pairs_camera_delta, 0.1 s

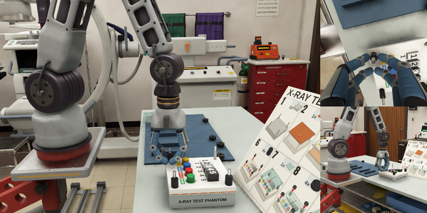R 26 143 729, 3 96 27, 99 1 -14, 17, tips 18 -16 147, 18 18 147, -18 9 144, -18 -8 145. Base. Camera 405, -3 -96 -26

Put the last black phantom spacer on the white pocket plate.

position x=+0 y=+0 z=+0 grip=+12 thumb thumb_x=+0 thumb_y=-6 thumb_z=-1 index index_x=+0 index_y=+5 index_z=-1 middle middle_x=+0 middle_y=+11 middle_z=+1 ring ring_x=+0 ring_y=-10 ring_z=+1 | base forward=+0 left=+0 turn_left=+0.0
